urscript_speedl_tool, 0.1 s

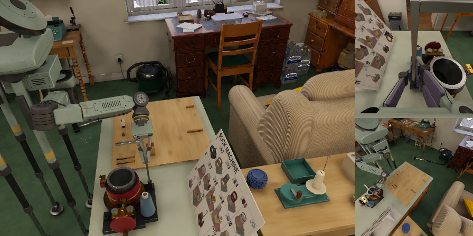R -164 758 781, 12 57 -81, -99 0 -15, 8. Base. Camera 942, -3 59 81, 100 5 0

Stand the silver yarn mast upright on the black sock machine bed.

speedl(in_tool([0.000, 0.000, 0.000, 0.01, 0.02, 0.01]), a=5)
rq_move(209)
set_base([0.000, 0.000, 0.00])
